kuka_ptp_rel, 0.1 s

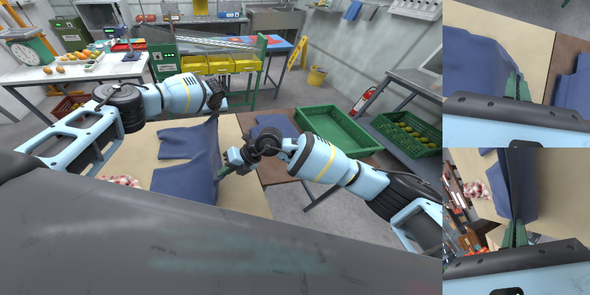R joints 70 21 -79 101 -92 61 48, 352 76 170, -20 62 -76, 32 -69 -65, 4. L joints 92 17 -102 55 71 -61 -113, 673 181 163, 42 10 -90, 35 -93 6, 3. Torso joints 517. Base. Camera 88 17 637, 63 14 -77, 22 -98 0

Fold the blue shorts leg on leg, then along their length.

R: PTP_REL {A1 0.02, A2 -0.09, A3 -0.02, A4 -0.05, A5 -0.03, A6 0.00, A7 0.06}
R: GRIP(5.3)
L: GRIP(0.0)
SET_base({forward 0.6, left -0.4, turn_left 0.06})
